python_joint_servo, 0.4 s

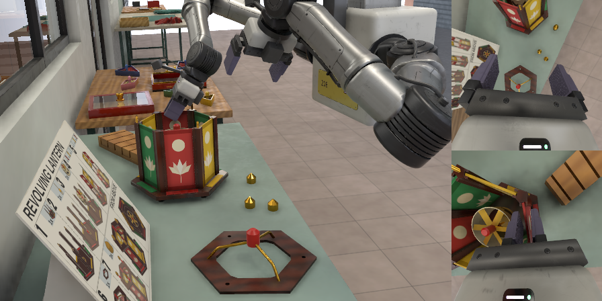R joints 119 33 -126 124 -116 67 107, 508 -156 177, 55 -10 -83, -18 -98 0, 18. L joints 80 57 -44 128 -74 87 -19, 402 194 350, 23 -54 -81, -97 -4 -24, 94. Torso joints 226. Base. Camera 768 1149 548, -28 -90 -35, -95 31 -3
right.servo_j([2.085, 0.583, -2.196, 2.168, -2.017, 1.172, 1.863])
right.gripper.move(0.018)
left.servo_j([1.388, 0.995, -0.760, 2.228, -1.288, 1.523, -0.328])
left.gripper.move(0.094)
torso.move(0.226)
base.move(0.000, 0.000, 0.000)

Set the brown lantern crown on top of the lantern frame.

right.servo_j([2.102, 0.588, -2.185, 2.169, -1.991, 1.178, 1.846])
right.gripper.move(0.027)
left.servo_j([1.369, 1.023, -0.757, 2.232, -1.298, 1.514, -0.333])
left.gripper.move(0.054)
